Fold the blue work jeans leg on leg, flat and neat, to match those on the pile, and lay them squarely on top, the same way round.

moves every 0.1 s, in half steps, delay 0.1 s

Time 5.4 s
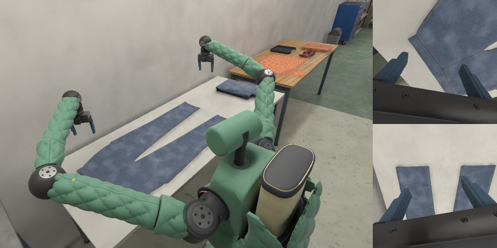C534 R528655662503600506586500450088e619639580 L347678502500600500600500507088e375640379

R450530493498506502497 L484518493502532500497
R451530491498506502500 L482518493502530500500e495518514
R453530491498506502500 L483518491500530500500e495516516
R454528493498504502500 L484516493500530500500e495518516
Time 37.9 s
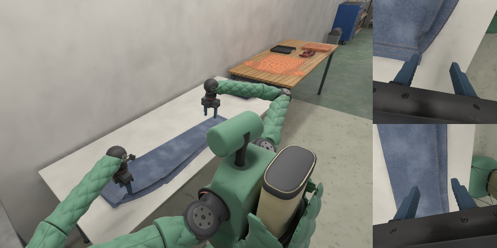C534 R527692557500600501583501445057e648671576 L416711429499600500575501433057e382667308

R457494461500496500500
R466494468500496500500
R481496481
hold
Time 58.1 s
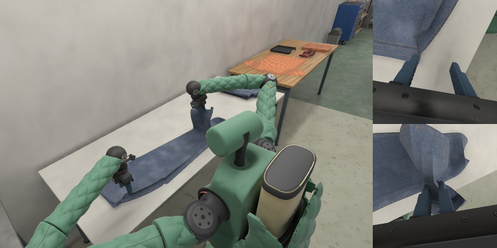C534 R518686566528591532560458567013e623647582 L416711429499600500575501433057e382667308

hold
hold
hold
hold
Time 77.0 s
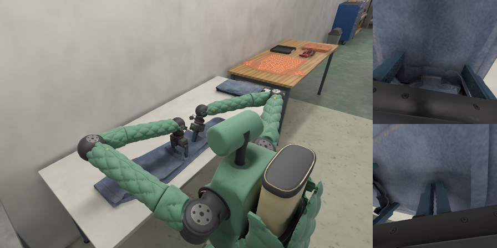C534 R500735547471590468560543568007e640675581 L477735519499600500574500433104e389650435

L480498473
R500502498 L480498475
L480498475
L478498474
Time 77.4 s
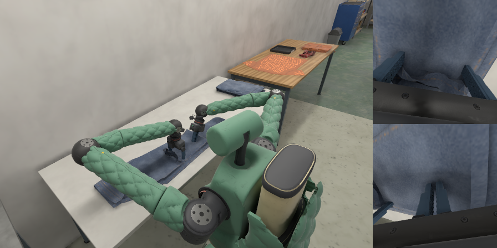C534 R500735547471590468560543568007e640675581 L472735514499600500574500433104e386650428

L480500475e488502477
L480500475
L480498475
L480498475
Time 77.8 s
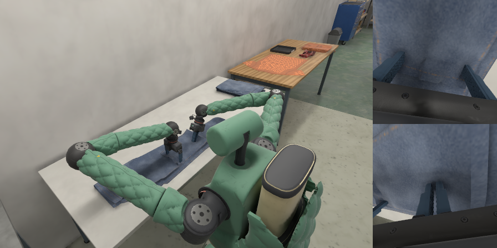C534 R500735547471590468560543567007e640675581 L468735509499600500574500433104e383650422

L480498477
L480498477
L480498475
L480498475
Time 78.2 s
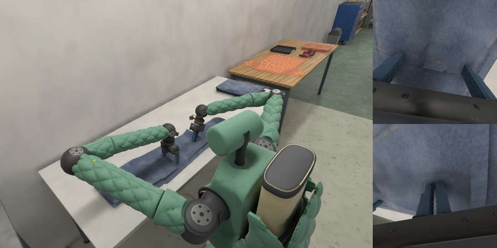C534 R500735547471590468560543567007e640675581 L463735504500600500574500433104e380651416

L480498475e490504475
L480498475e492502475
L480496475e490502473
L480492475e490502471
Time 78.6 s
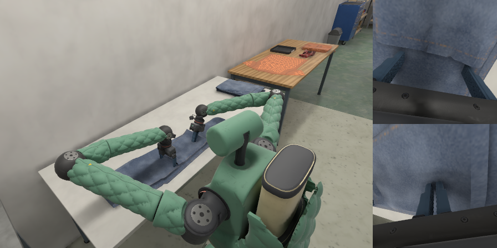C534 R500735547471590468560543567007e640675581 L459735499499600500574500433104e378651409

L482488477
L483488479
L483484481
L485480481
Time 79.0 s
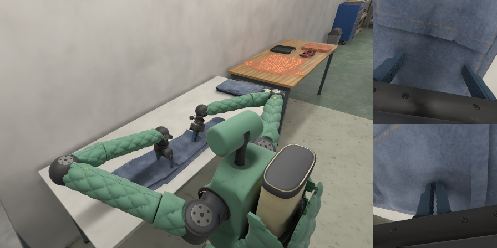C534 R500735547471590468560543567007e640675581 L455733495499600500574500433104e376650402

L487474483
L489472483
L489470485
L489468485
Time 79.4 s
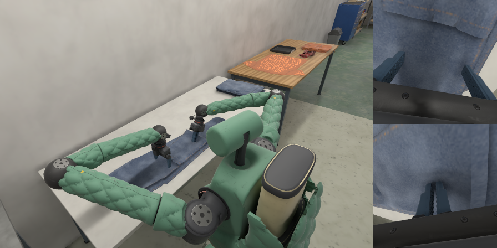C534 R500735547471590468560543567007e640675581 L452728492499600500574500433104e375649397

L489468487
L491470487e501488486
L493470489e503486488
L495470490
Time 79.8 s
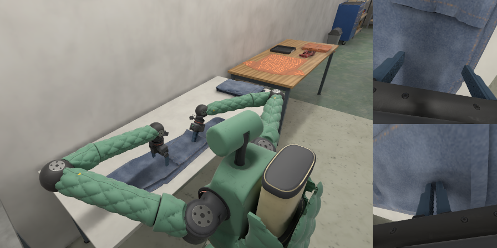C534 R500735547471590468560543567007e640675581 L450722490499600500574500433104e375646392

L495470492
L495470492
L496480494
hold
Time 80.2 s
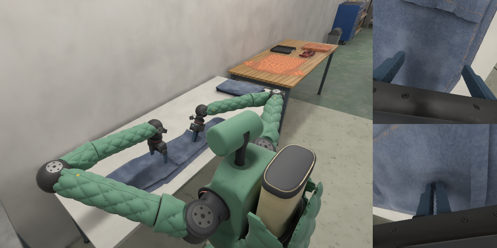C534 R500735547471590468560543567007e640675581 L449716488499600500574501433104e375643388

hold
hold
R504484500502500498503
R508468505504500496508
R511456511504500494500
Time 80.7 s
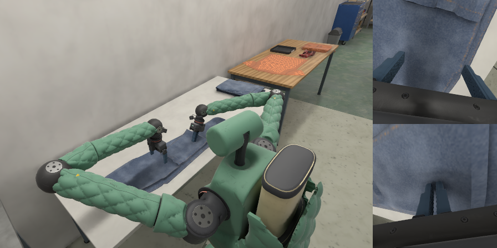C534 R500734547472591469560542568007e640675581 L449716488499600500574500433104e375643388

R515452513504500494506
R521452517506498494500
R527456522508498495506
R534456528509500493500
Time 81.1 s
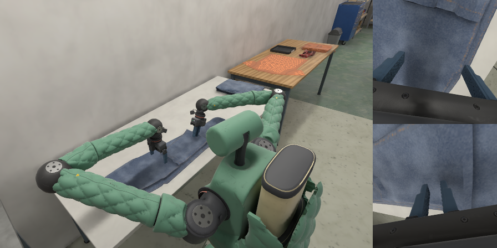C534 R503725551476593472562537569021e642674580 L449716488499600500574500433104e375643388

R542458533511500491507
R550458538511500491500e525496486
R555460540511500491507
R561466544511500489500
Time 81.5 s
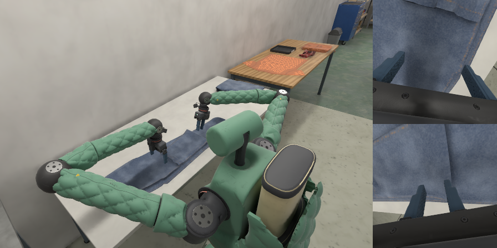C534 R512716558481596479563529572034e648674577 L449716488499600500574500433104e375643388

R563474544511500489505
R563484546511500491500
R563492546511500491503
R561496546509500491500
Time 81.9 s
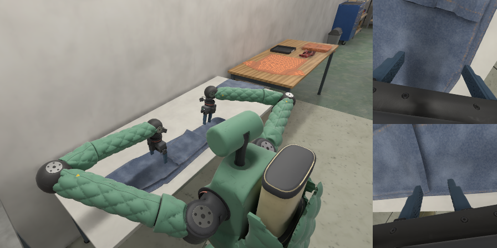C534 R525711568487598486565519574046e656678572 L449716488499600500574500433104e375643388

R561498544507500492503
R559498544506500494500
R559496544508500495503
R557496542507500492500
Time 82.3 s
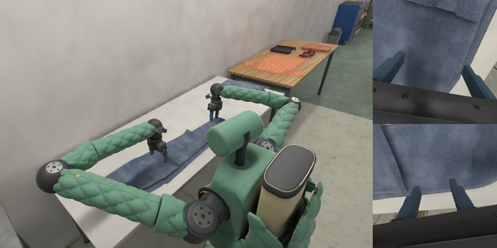C534 R538711579492599491566512574052e664685567 L449716488499600500574500433104e375643388

R555498542507500492500
R553498542506500494500
R550496538506500494504
R546496533506500494500
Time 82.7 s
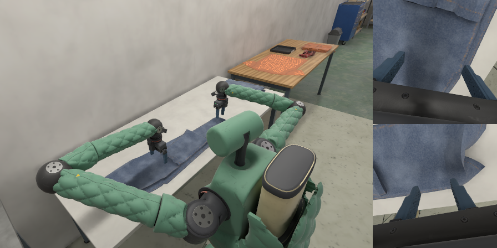C534 R550711588496600495566506575055e670689562 L449716488499600500574500433104e375643388

R544496531
R538496529504500496500
R533498522504500496500e504512494 Le499502508
R517498513
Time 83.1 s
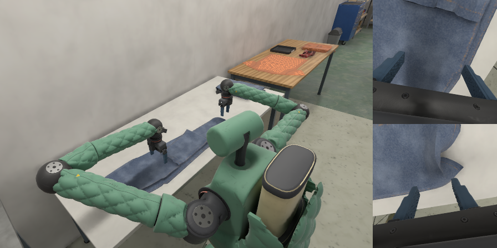C534 R559711595499600498566502575059e674692559 L449716488499600500574500433104e375643388

R506496502
hold
hold
hold
hold
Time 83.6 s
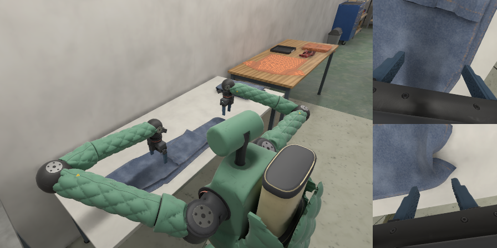C534 R562711597500600500566500575059e675694558 L449716488499600500574500433104e375643388

R494504500 L491494487
R490512503 L480492475
R486518505 L470490464
R484520505502500500496 L469488460e493506453
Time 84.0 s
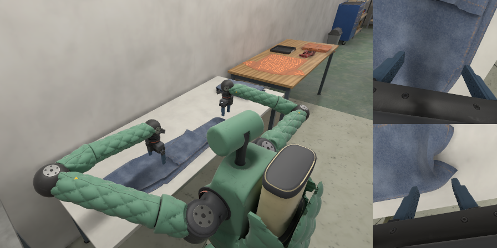C534 R560713598500600500566500575059e674693559 L446715485499600500574500433104e374644384

R483524507 L463486455e494506445
R485528507 L461486453e494508439
R488532505 L459486451e494512435
R490532503500500500497 L459486451e496514438
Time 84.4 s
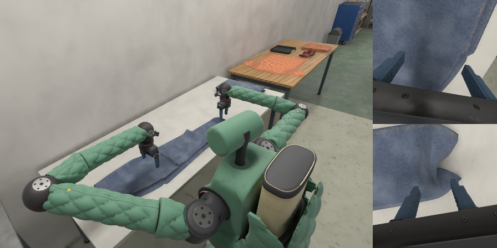C534 R557720600501600500566500575055e673692560 L438713476499600500574500433104e373645370

R492532501 L457484451e498514438
R494532502 L459486453e500514440
R496528500 L463488455e502514446
R498528500 L467488458
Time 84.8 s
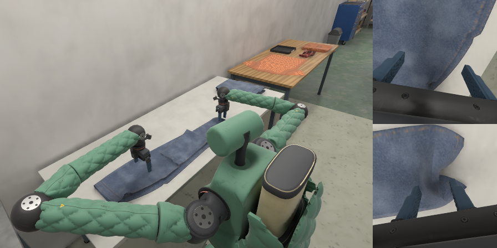C534 R555727601501600500566500575052e673692560 L429711466499600500574500433104e373647355

R498524500 L470488464
R500518498500500500497 L476490472
R500510498 L485494483
hold
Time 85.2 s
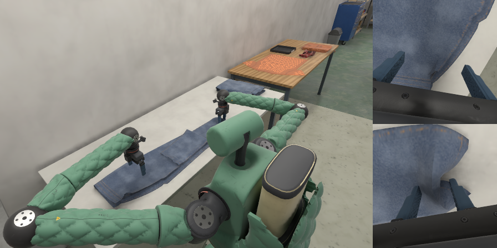C534 R555733601501600500566500575049e673692560 L423709460499600500574500433104e374650344

hold
hold
hold
hold
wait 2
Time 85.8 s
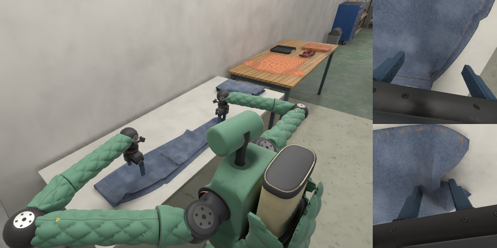C534 R555733601501600500566500575049e673692560 L423709459499600500574500433104e374651343

hold
R500496496
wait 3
R500500498
R500506498
R500512498
R500514496
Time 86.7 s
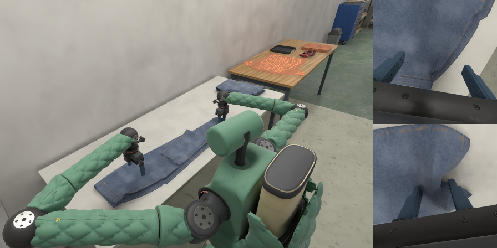C534 R555734601501600500566500575049e673692560 L423709459499600500574500433104e374650344

R500512496
R498510498500500500493
R496504496
R497500492500500500493
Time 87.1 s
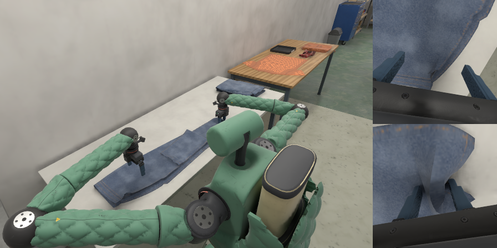C534 R555737601501600500566500575049e673693560 L423709459499600500574500433104e374650344

R497498492502500500493
R495498492
R495498492500500500493
R495498492
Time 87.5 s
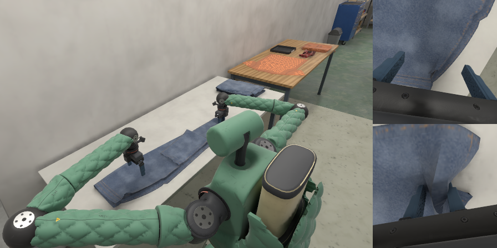C534 R554737600501600500566499575035e673692560 L423709459499600500574500433104e374650344

R495498492500500500493
R495498490
R497498492500500500493
hold
